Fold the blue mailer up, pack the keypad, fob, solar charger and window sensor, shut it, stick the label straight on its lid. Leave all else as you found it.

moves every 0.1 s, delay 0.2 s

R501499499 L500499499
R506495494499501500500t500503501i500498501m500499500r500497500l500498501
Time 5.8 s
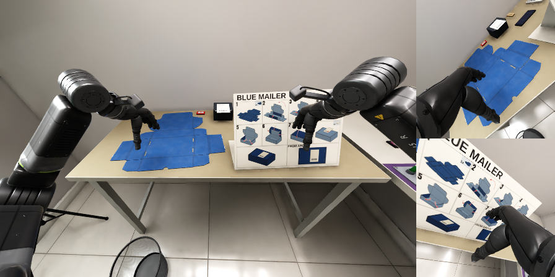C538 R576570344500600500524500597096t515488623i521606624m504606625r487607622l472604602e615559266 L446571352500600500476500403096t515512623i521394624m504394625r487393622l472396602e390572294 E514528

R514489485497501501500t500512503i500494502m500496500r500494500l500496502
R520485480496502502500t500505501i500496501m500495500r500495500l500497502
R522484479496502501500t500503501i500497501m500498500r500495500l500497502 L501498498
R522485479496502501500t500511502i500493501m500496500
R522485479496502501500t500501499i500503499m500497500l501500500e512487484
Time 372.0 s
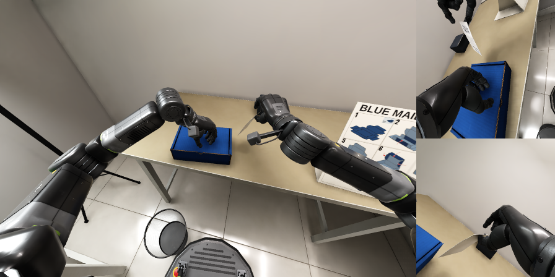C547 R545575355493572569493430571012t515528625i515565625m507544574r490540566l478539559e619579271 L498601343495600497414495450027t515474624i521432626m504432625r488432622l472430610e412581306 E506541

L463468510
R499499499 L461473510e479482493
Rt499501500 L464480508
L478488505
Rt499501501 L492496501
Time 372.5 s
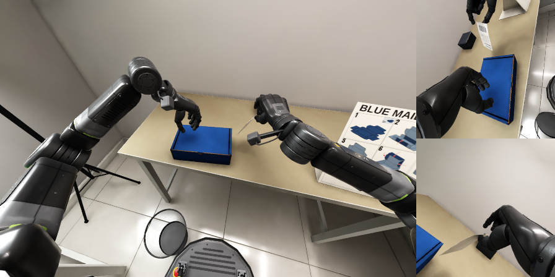C547 R545575355493572569493430571012t515528624i515565625m507544574r490540566l478539559e619579271 L481585347492600495414490450027t515474624i521432626m504432625r488432622l472430610e404571305 E506541

hold
hold
hold
L500499499
R499498499t501500500
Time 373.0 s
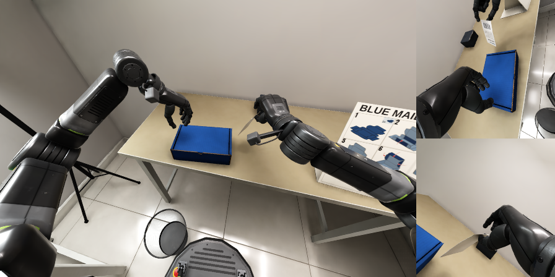C547 R545575355493572569493430571011t514528625i515565625m507544574r490540566l478539559e619579271 L475583349492600495414490450027t515474624i521432626m504432625r488432622l472430610e401569304 E506541

Rt501499500
R499499499
hold
hold
hold
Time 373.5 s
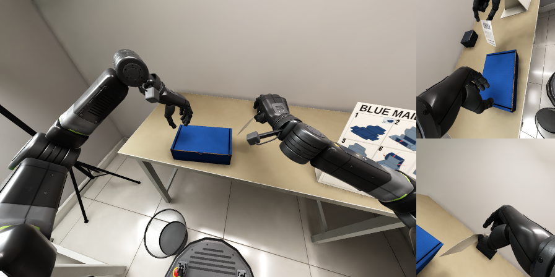C547 R545575355493572569493430571012t515528625i515565625m507544574r490540566l478539559e619579271 L475583349491599495414490450027t515474624i521432626m504432625r488432622l472430610e401569304 E506541

R494498498 L500499501
R488497498499501500500 L500500504
R483496499t500500499 L499500506
R480496500499501500500 L498500507
R476495499499501500500 L499500507
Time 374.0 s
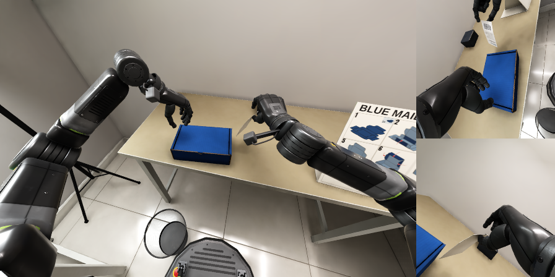C547 R542575355494572569494431572012t515528625i515565625m507544574r490540566l478539559e617580274 L475583350491599495414490450027t515474624i521432626m504432625r488432622l472430610e401570304 E506541

R473495499499501500500 L499501508
R472495499499501500500e474499522 L499501509
R471496499499501500500e473497522 L499501510
R470497499499501500500 L499500510
R470498499498502500500t500501501 L499501510
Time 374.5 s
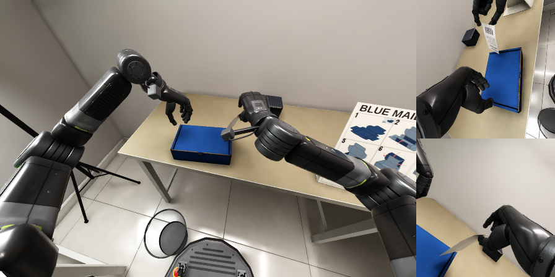C547 R529573355495574567495432574012t515528624i515565625m507544574r490540566l478539559e605581285 L475584355491599495414490450027t515474624i521432626m504432625r488432622l472430610e403569305 E506541

R472498499 L499500509
R473499499499501499500t499501501 L499501509
R476500499499501499500 L499500508
R478500498499501500500e478497510 L500500507
R483500498 L500500505
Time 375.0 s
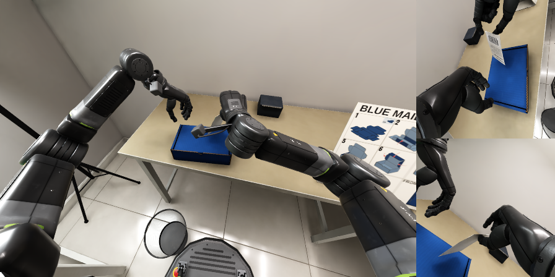C547 R515573355496575566496434575011t515528625i515565625m507544574r490540566l478539559e589581294 L474585360492599495414490450027t515474624i521432626m504432625r488432622l472430610e406569307 E506541

R487499499 L501500504
R493499499499500500500
hold
Rt501499499
hold
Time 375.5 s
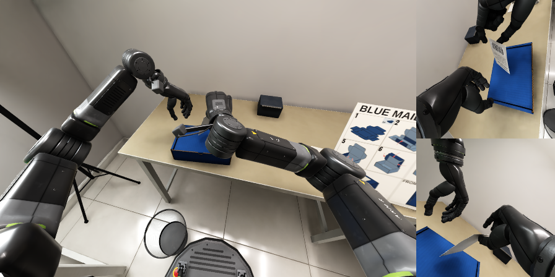C547 R505573355498576565497435576011t514529625i515565625m507544574r490540566l478539559e581581298 L474586364492600495414490450027t515474624i521432626m504432625r488432622l472430610e407569308 E506541

hold
hold
hold
R502500500
hold
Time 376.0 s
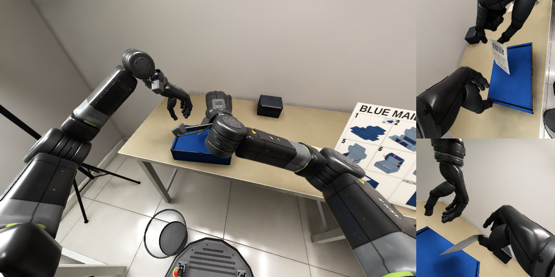C547 R505573355498577564497436577012t515528624i515565625m507544574r490540566l478539559e580581298 L474585364492600495414490450027t515474624i521432626m504432625r488432622l472430610e407569307 E506541

R502499499
hold
hold
hold
Rt500499500i500497500
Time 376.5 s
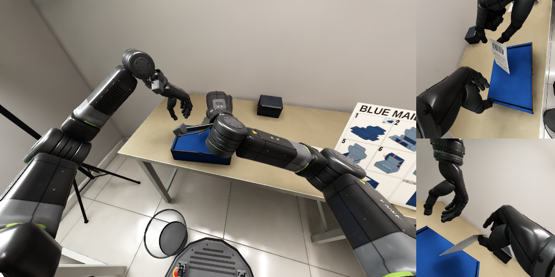C547 R505573355498577564497436577012t515528624i515565625m507544574r490540566l478539559e581581298 L474586364492600495414490450027t515474624i521432626m504432625r488432622l472430610e407569307 E506541

Rt500503499i500497499m500500499r500500499l501500500
Ri500497499m500500497r500500497l501500498
Rt500504500i500498500
Ri500499500m500500497r500500497l500500497
Rm500500497r500501498
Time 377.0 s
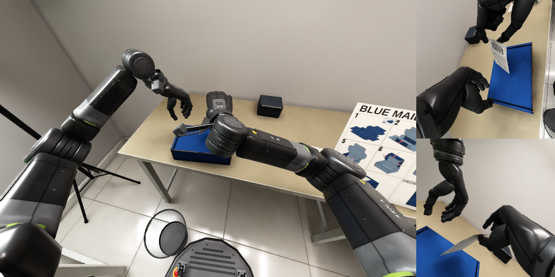C547 R505573355498577564497436577009t515529623i515562624m507544573r490540565l479539559e581581298 L474586364492600495414490450027t515474624i521432626m504432625r488432622l472430610e407569307 E506541

Rt500502500i500498500r500501498l500501498
hold
Rt500502500r500501499
Rt500502500i500498500
Rt500502500
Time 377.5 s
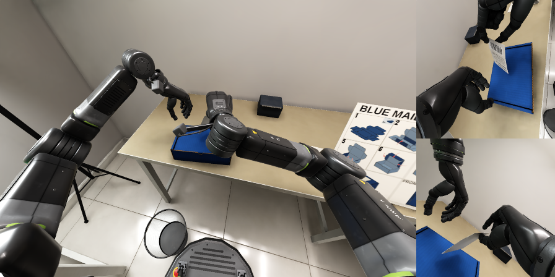C547 R505573355498577564497436577005t515532624i516560625m507544569r490541562l479540555e581581298 L474586364492600495414490450027t515474624i521432626m504432625r488432622l472430610e407569307 E506541

Rt500502499i501498499
Rt500502499i501498499
Rt500502500i500498500
hold
hold
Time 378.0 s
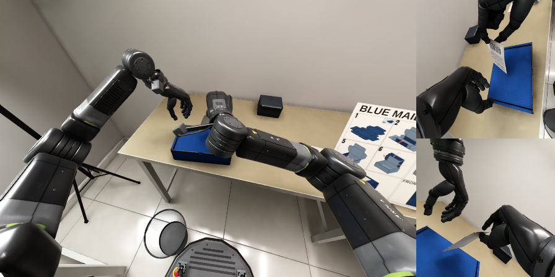C547 R505573355498577564497436577000t516536623i517557624m507544569r490541561l479541555e581581298 L474586364492600495414490450027t515474624i521432626m504432625r488432622l472430610e407569307 E506541

Rt500501500i500499500
Ri500498500
Rt499502500
hold
Rt500502500i500499500
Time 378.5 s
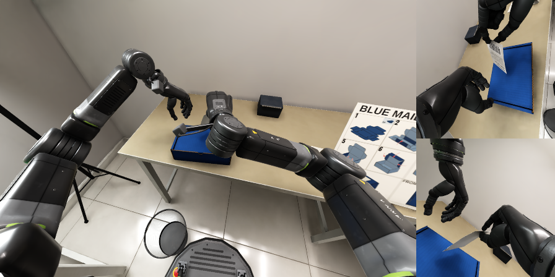C547 R505573355498577564497436577000t516537624i516556625m507544569r490541561l479541555e581581298 L474586364492600495414490450027t515474624i521432626m504432625r488432622l472430610e407569307 E506541

Rt500502500i500498500
hold
Ri500498499
Rt500502499i500498499
hold
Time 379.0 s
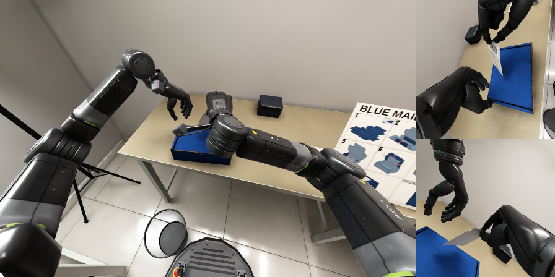C547 R505573355498577564497436577000t515539624i516554625m507544569r490541561l479541555e581581298 L474586364492600495414490450027t515474624i521432626m504432625r488432622l472430610e407569307 E506541

hold
Rt500502500
hold
hold
hold
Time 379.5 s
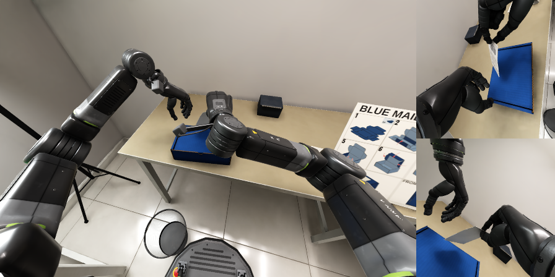C547 R505573355498577564497436577000t515540623i517553624m507544569r490541561l479541555e581581298 L474586364492600495414490450027t515474624i521432626m504432625r488432622l472430610e407569307 E506541

R500501496503501502500 L500500498500501500500
R498504493506502504500 L499503497500503500500
R497506489509503505500 L499505496501504500500
R497507487510504506500 L498506495501504499500
R497508486511505507500 L498507495501504499500
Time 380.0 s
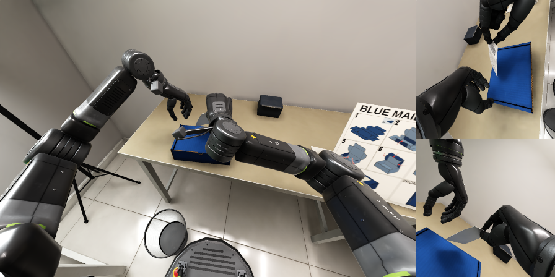C547 R504574354497574567500433574000t515540624i517553625m507544569r490541561l479541555e581583297 L473586363491600495413490452027t515474624i521432626m504432625r488432622l472430610e407569307 E506541

R495509485513505507500e494516494 L498508495500504499500
R495510485513505507500 L498509495500505498500
R495510486513505508500 L498508495501505498500
R496509486512504507500 L498508495501504499500
R496508487511504506500 L498507495501504499500
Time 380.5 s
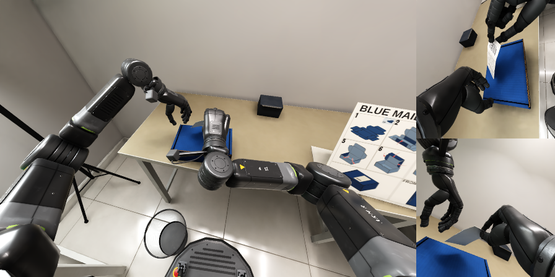C547 R502578348495557582515419557000t515540624i517553625m507544569r490541561l479541555e578592294 L472591361494600497409493459027t515474624i521432626m504432625r488432622l472430610e404573305 E506541

R497507490509503506500 L498505496500504499500
R498505492507502504500 L499504496500503500500
R500502495504502502500
L501500499
hold
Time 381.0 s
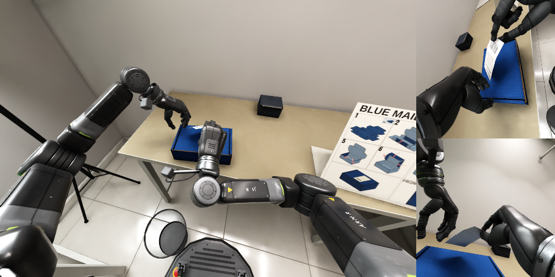C547 R500582343495541591527413541000t515540624i517553625m507544569r490541561l479541555e574599290 L471595360495600498406495465027t515474624i521432626m504432625r488432622l472430610e402575303 E506541

hold
L500493490
L499487481
L502483475
L507484475
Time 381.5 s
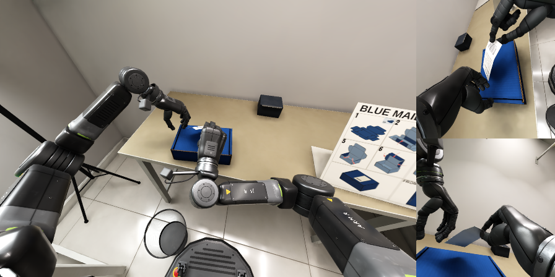C547 R500583342496539592528412539000t515540624i517553625m507544569r490541561l479541555e573600289 L471594357495600498406495466027t515474624i521432626m504432625r488432622l472430610e401575302 E506541

L512489484
L515495495
L516500502
L513502506
L510502507
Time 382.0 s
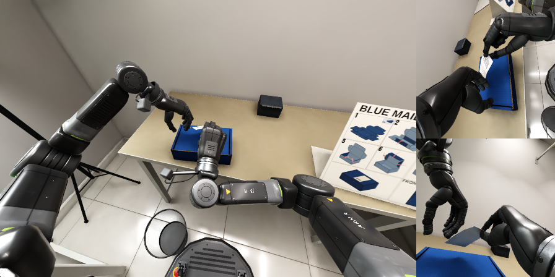C547 R500582342496539592528412539000t515540624i517553625m507544569r490541561l479541555e573600290 L476589350495600498406494466027t515474624i521432626m504432625r488432622l472430610e400574302 E506541

L509502507
L509503507
L510502506
L510501506
L509500505
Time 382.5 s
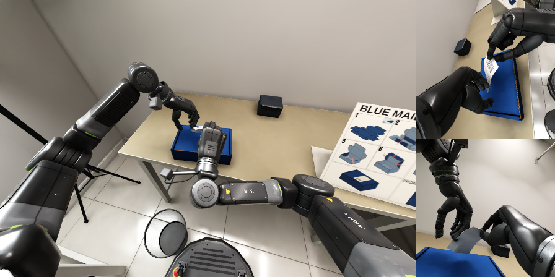C547 R500582342496539592528412539000t515540624i517553625m507544569r490541561l479541555e573600290 L481591354495600498406494466027t515474624i521432626m504432625r488432622l472430610e406574305 E506541

Rt501502499i500499500 L507500502
R500499499 L504500501
L500499500
L497498500
L494496500
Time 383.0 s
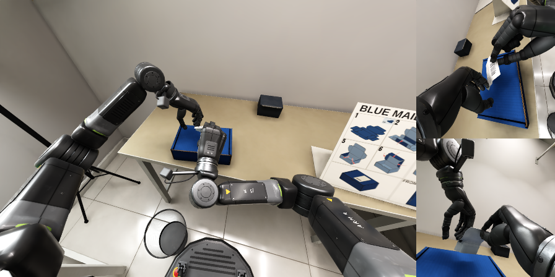C547 R499582342496539592528412539000t515540623i516553625m507544569r490541561l479541555e573600290 L484591356495600498406494466027t515474624i521432626m504432625r488432622l472430610e409575307 E506541

L493495500
L496496500
hold
hold
L498497499
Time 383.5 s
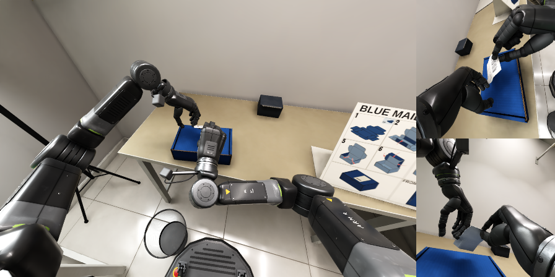C547 R499582342496539592528412539000t515540623i516553625m507544569r490541561l479541555e573600290 L481590356495600498406495466027t515474624i521432626m504432625r488432622l472430610e408574306 E506541

L495496498
L493495498
L492494498
Ri500498499 L492493500
L492494501
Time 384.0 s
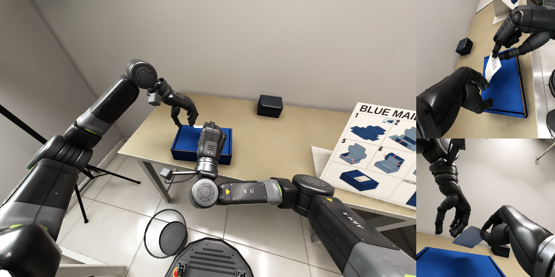C547 R499583342496539592528412539000t515540623i516553625m507544569r490541561l479541555e573600290 L479589356495600498406495466027t515474624i521432626m504432625r488432622l472430610e406574306 E506541

L495496500
hold
hold
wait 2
R501501500501503497500e494504498 L502498501500499500500
R500504502501507494500e487511494 L504497504500498500500
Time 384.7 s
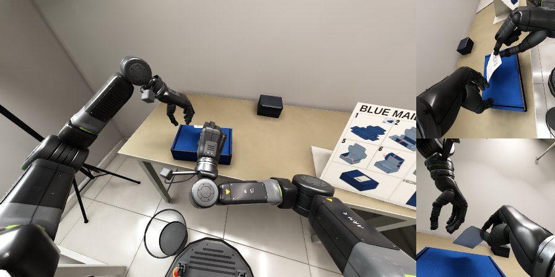C547 R499582342496539592528412539000t515540623i517553625m507544569r490541561l479541555e573600290 L475587357495600498406495466027t515474624i521432626m504432625r488432622l472430610e405573305 E506541

R500507504501510493500e482515491 L506497506501497499500
R501509506501511493500e482515491 L507497507501496498500
R501510505501509494500e485512491 L510498506501495498500
R500511504500507495500e489510492 L513499505501495498500
R501512502500504497500e493512490 L517501503501495498500
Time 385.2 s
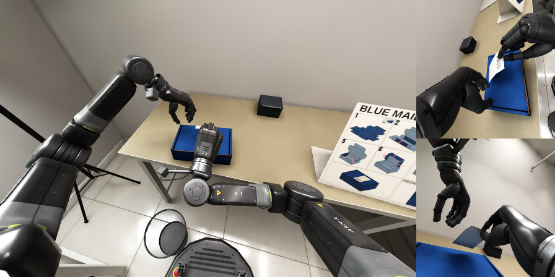C547 R500586344512538592524409534000t515540623i517553625m507544569r490541561l479541555e566605287 L477587359497600498408496462027t515474624i521432626m504432625r488432622l472430610e406572306 E506541

R501514499 L520504502501495498500
R501515496 L522506499502496498500e507503502
R500515493 L523509497502496498500
R500515492t500501500 L524512494501497499500
R500515493 L525515493500497499500
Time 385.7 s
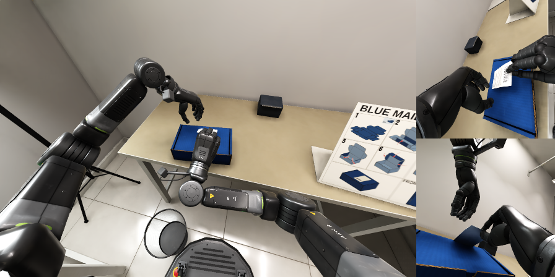C547 R500592345520537591522408533000t515540623i517553625m507544569r490541561l479541555e563610282 L485588362500600500411500454027t515474624i521432626m504432625r488432622l472430610e411574308 E506541

R500513494 L523515494
R500512495 L519514493
R500509497 L513512494
R500506498 L509509496
L505504498
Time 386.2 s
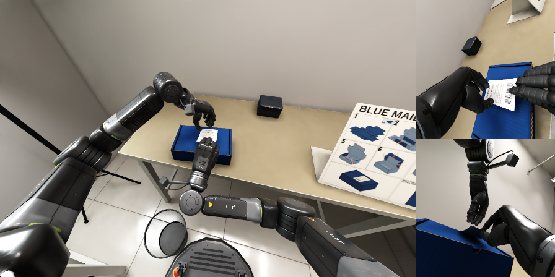C547 R500602342519537591522408533000t515540624i517553625m507544569r490541561l479541555e563614278 L498597359502600501413502450027t515474624i521432626m504432625r488432622l472430610e416579309 E506541

hold
R501499499
hold
L500499499
L500503499
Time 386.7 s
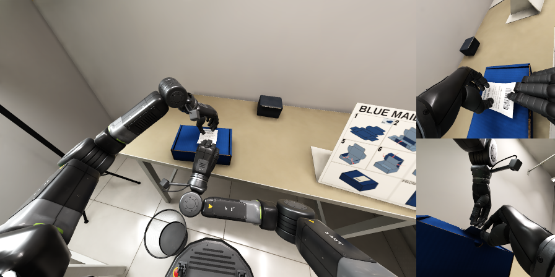C547 R500604342519537591522408533000t515540624i517553625m507544569r490541561l479541555e563615277 L501599358502600501413502450027t515474624i521432626m504432625r488432622l472430610e417580309 E506541

R500499498i500499500 L500506499
R500499497 L500508499
R500499496e499504496 L500509500
Rt501502499e499505496 L500509499
L501507499
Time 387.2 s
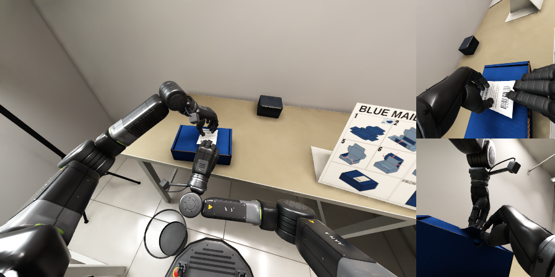C547 R499604342519537591522408533000t515540624i516553625m507544569r490541561l479541555e563615277 L501602358502600501413502450027t515474624i521432626m504432625r488432622l472430610e417581308 E506541

L501505499
Ri500498499 L501505499
Rt500502500 L501505499t499500501
L500506499t500498500i500502500
L500507499t500493499i500504499m500501500
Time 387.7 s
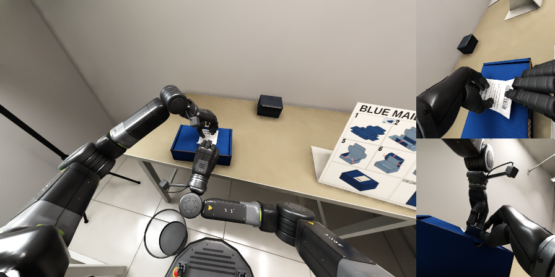C547 R499603341519537591522408533000t515539624i517553625m507544569r490541561l479541555e563616276 L501605358502600501413502450027t515475624i521433625m504432625r488432622l472430610e417583308 E506541

Rt500504499i500499500 Lt500490498i500505499m500503500
Lt500492499m500502500
Lt500494499i500501500
Ri500498499 Lt500497499i500498500
Lm500499500
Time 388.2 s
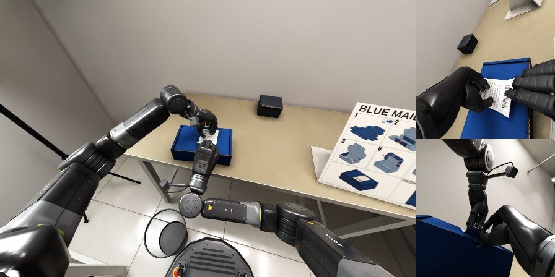C547 R499603341519537591522408533000t515539624i516553625m507544569r490541561l479541555e563616277 L500606359502600501413502450021t516472624i521437625m504434625r488432622l472430610e417583308 E506541

Rt500502499 Lt500499500i500497500
R501497500t500501500i500499500
R501495500t500499500i500501500 Lt500497500i500499500
R501494499t500498500i500502500 Lt500495499i500501500m500500501
R501494499t500501499i500501500 Lt500494499i500502500
R501495498t500502499i500502500
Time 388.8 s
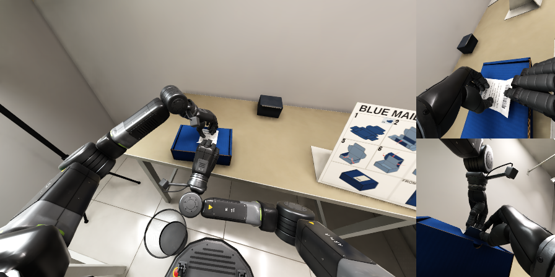C547 R500602341519537591522408533000t515537625i517553625m507544569r490541561l479541555e563616277 L500606359502600501413502450023t516473624i521434625m504434624r488432622l472430610e417583308 E506541

R500496496t500500499i499504500
R500496494t500494499i499511501m500500502r500500502l500500502 Lt500497500i500499500
R500496493t500493499i499511501l500499503 Lt500498500
Rt500496498l500498503 Lt499499500m500498500
Rm499500502r500500502l500499503 Lt499500500i500499500
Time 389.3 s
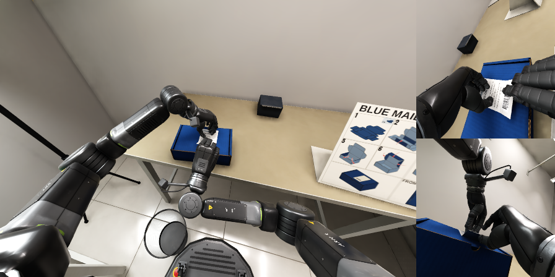C547 R500601340520537591522408533011t515527625i516561625m507544570r490541562l478540556e563615277 L501606358502600501413502450021t516471624i521436625m504435625r488432622l472430610e417583308 E506541

Rm499500502 Li500499501
Rt500504499m500500502r500500502
Rt501505499m500500502r500499501 Lt500496500i500501500m500500501
R499498496t501506499r500499501l501500500 Lt500496500
R499498495r500499501 L500506498500500501500t500497500i500499500
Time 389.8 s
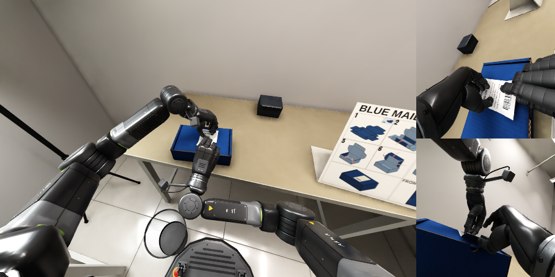C547 R500600340520537591522408532017t515523624i516566625m506544573r490541565l478539560e563616277 L501606358502600501413503450022t516472623i521436625m504433624r488432622l472430610e417583308 E506541

R500499497t500501501m500500501 Lt499499500
R501499498e499504495 L501507499i500498500
R501499498e498506492 Lt500501500
R501499498e498506492 Lm500499500
R501498498e499504495
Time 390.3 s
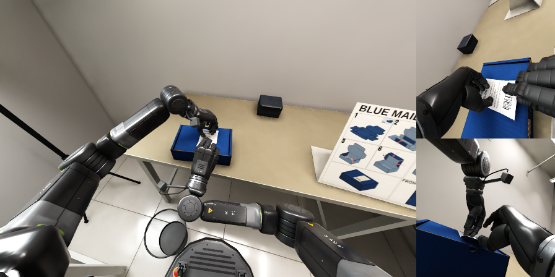C547 R499600339519537591522408533013t515527624i516566625m506544574r490540566l479539560e562616276 L501606359502600501413502450022t516471624i521434625m504434625r488432622l472430610e417583308 E506541

R501498497
Lt500497500i500501500m500500501
Lt500495499i500503500m500501500
Lt500494499
Lt500495499i500502500
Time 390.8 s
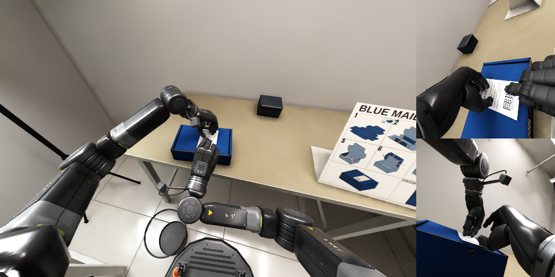C547 R499599338519537591522408533013t515527624i516566625m506544574r490540566l479539560e562618273 L501606359502600501413502450023t516471623i521434625m504434625r488432622l472430610e417583308 E506541

Lt500498500i500499500
Lt500502501m500499501
R501495497 Lt500503501
R502486491 L500506499t500504501i500498501
R510481492497498499500 Lm500498501
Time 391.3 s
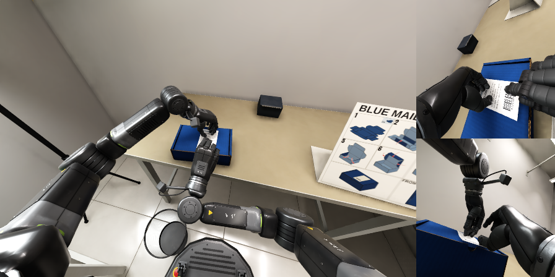C547 R499599337519537591522408533013t515527624i516566625m506544574r490540566l479539560e562618273 L501606359502600502413503450017t516468623i521436624m504435624r488432622l472430610e417583308 E506541

R522481500492493497500 Lt500505501i500497501
R530483507489490496500e541489506
R533482509488489496500e544484506
R532482509488489496500e543482505 L500505499
R533482510488489496500e544479503 L500503499
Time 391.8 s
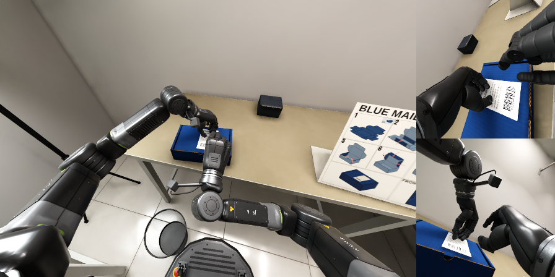C547 R508591337512547587513412546013t515527624i516566625m506544574r490540566l479539560e572616275 L501606359502600502413503450018t516468623i521436625m504435624r488432622l472430610e417583308 E506541

R534483513490491497500e544476501 L500501499
R537483519492493499500e544473499 L500499499
R539484522492494500500 L500496499
R539484523493494500500 L500493499
R540483523493494500500 L500491498t499502500i500499500
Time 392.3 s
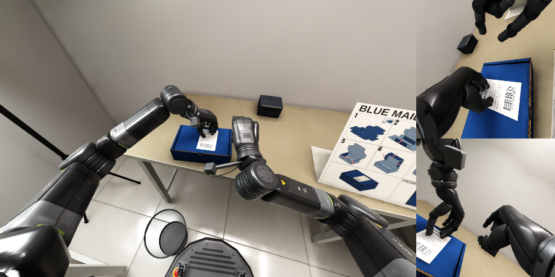C547 R526582345500563578500422563013t515527624i516566625m506544574r490540566l479539560e596604275 L500605358502600501413502450023t516472624i521434625m504434625r488432622l472430610e417583308 E506541

R540484523493494500500 L500490498
R531487517494495500500e527472491 L500492499
R514493507e513485496
L499498499
hold
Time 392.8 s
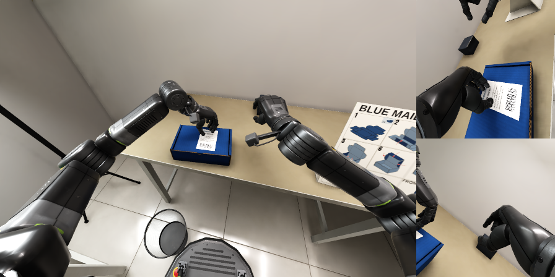C547 R545575355493572569493431572013t515527624i516566625m506544574r490540566l479539560e615588270 L500602358501600501413502450026t515474624i521433625m504433625r488432622l472430610e416581308 E506541

hold
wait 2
R499500499
R498500499
hold
hold
